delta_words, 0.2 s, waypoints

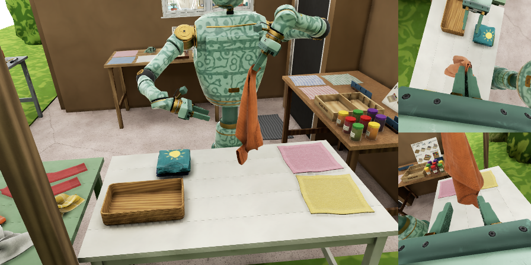R 2 565 1182, 92 40 5, 5 0 -100, 50. L 207 367 1189, -50 86 -4, -7 1 100, 3. Base. Camera 1736, -2 48 88, 100 5 0

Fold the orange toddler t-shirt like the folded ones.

R left 2 down 16 tipright 1 L right 0 close 3 B500500500
